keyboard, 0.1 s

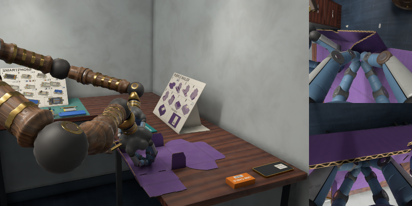R -26 520 1055, 34 87 36, 32 -47 82, 0, tips 0 -7 173, 9 2 175, 0 11 177, -10 2 176. L -106 489 1143, -7 72 -69, -92 22 32, 5, tips 0 12 179, 13 0 179, 0 -12 180, -14 0 180. Base. Camera 538, 0 25 97, 100 -1 0

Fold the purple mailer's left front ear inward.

L> s1 x2
